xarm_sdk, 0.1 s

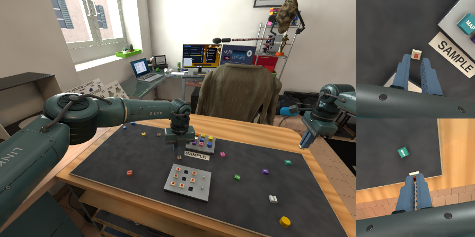R 562 -478 109, 0 0 -100, 97 -23 0, 5. L 557 12 48, 0 1 -100, 20 -98 -1, 18. Base. Camera 119 3 496, 84 3 -53, 3 -100 0
right.set_servo_cartesian([562.3, -477.6, 108.6, -180.0, 0.0, 76.5])
right.set_gripper_position(40)
left.set_servo_cartesian([557.0, 12.3, 48.1, -179.6, 0.0, 11.6])
left.set_gripper_position(140)
base.move(0.0, 0.0, 0.0)

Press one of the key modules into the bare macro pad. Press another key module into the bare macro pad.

right.set_gripper_position(1)
left.set_servo_cartesian([556.1, 11.8, 41.7, -179.6, 0.0, 11.9])
base.move(0.1, 0.2, 0.0)
